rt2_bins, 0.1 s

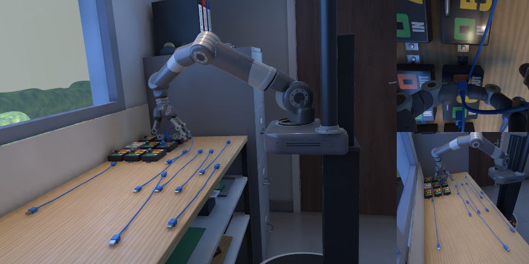R 663 -117 45, -9 2 -100, -100 -3 9, 9, tips 0 -18 157, 30 95 176, 0 14 160, -30 97 176. Base. Camera -11 1330 378, 33 -92 -19, -94 -32 -9

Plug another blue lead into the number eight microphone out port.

0 128 128 126 128 128 128 255 128 128 128 128 128 128 128 128 128 128 128 128 128 128 128
